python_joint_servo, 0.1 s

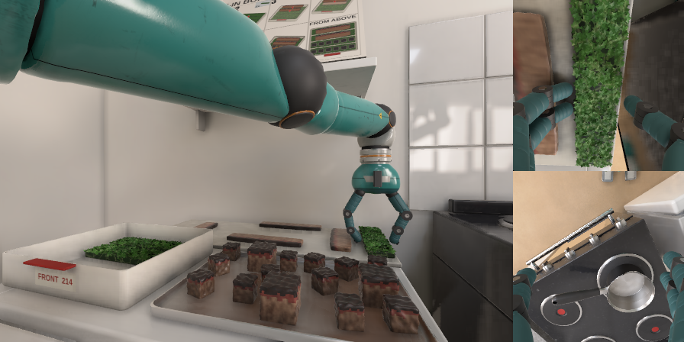R joints 133 76 -61 106 125 -115 -19, 389 -204 1169, 0 0 -100, 0 100 0, 126, tips 0 -75 146, 12 74 147, -12 74 147. L joints 108 32 -54 14 -109 92 -59, 701 269 875, 0 0 -100, 46 -89 0, 53, tips 0 35 145, 12 -34 147, -12 -34 147. Torso joints 406. Base. Head 46 0. Camera 162 65 1007, 70 72 0, 72 -70 0
right.servo_j([2.325, 1.333, -1.061, 1.845, 2.188, -2.009, -0.337])
right.gripper.move(0.126)
right.move_thumb(0.000, -0.075, 0.146)
right.move_index(0.012, 0.074, 0.147)
right.move_middle(-0.012, 0.074, 0.147)
left.servo_j([1.885, 0.564, -0.944, 0.236, -1.902, 1.610, -1.029])
left.gripper.move(0.053)
left.move_thumb(0.000, 0.035, 0.145)
left.move_index(0.012, -0.034, 0.147)
left.move_middle(-0.012, -0.034, 0.147)
torso.move(0.406)
base.move(0.000, 0.000, 0.000)
head.move(0.801, 0.000)

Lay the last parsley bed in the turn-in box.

right.servo_j([2.325, 1.333, -1.062, 1.843, 2.187, -2.009, -0.338])
left.servo_j([1.894, 0.547, -0.947, 0.192, -1.903, 1.599, -1.052])
left.gripper.move(0.044)
left.move_thumb(0.000, 0.030, 0.146)
left.move_index(0.012, -0.029, 0.147)
left.move_middle(-0.012, -0.029, 0.147)
head.move(0.801, 0.002)
